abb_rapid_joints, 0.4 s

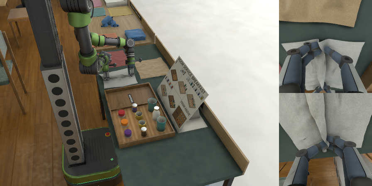R joints -71 1 72 20 -36 148, 196 185 15, 1 -1 -100, 1 -100 1, 0, tips 0 -3 141, 12 8 145, -12 7 144. L joints 7 -7 80 40 -81 74, 389 191 17, 0 1 -100, 1 -100 -1, 9, tips 0 4 146, 12 -25 146, -12 -18 146. Torso joints 811. Base. Camera 105 -1379 1135, 17 76 -63, 98 -22 -1
T_ROB_R: MoveAbsJ [-71.3,0.8,71.6,20.2,-36.5,148.0], vmax, fine, tool0;
T_ROB_R: g_MoveTo 0.0;
T_ROB_R: Set_thumb [0.0,-3.3,140.6];
T_ROB_R: Set_index [11.5,7.9,144.7];
T_ROB_R: Set_middle [-11.5,7.3,144.3];
T_ROB_L: MoveAbsJ [7.1,-6.8,80.1,39.6,-80.9,74.2], vmax, fine, tool0;
T_ROB_L: g_MoveTo 9.1;
T_ROB_L: Set_thumb [0.0,4.4,145.7];
T_ROB_L: Set_index [11.5,-25.2,146.2];
T_ROB_L: Set_middle [-11.5,-18.4,146.4];
Set_torso [811.2];
Set_base [0.0,0.0,0.0];

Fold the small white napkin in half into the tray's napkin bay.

T_ROB_R: MoveAbsJ [-71.3,0.8,71.2,20.3,-36.3,147.9], vmax, fine, tool0;
T_ROB_R: Set_thumb [0.0,8.8,134.5];
T_ROB_R: Set_index [11.5,-4.8,139.0];
T_ROB_R: Set_middle [-11.5,-4.7,138.8];
T_ROB_L: MoveAbsJ [7.3,-6.6,79.1,39.5,-80.5,73.7], vmax, fine, tool0;
T_ROB_L: g_MoveTo 0.0;
T_ROB_L: Set_thumb [0.0,-17.3,132.9];
T_ROB_L: Set_index [11.5,-6.4,140.8];
T_ROB_L: Set_middle [-11.5,2.2,139.2];
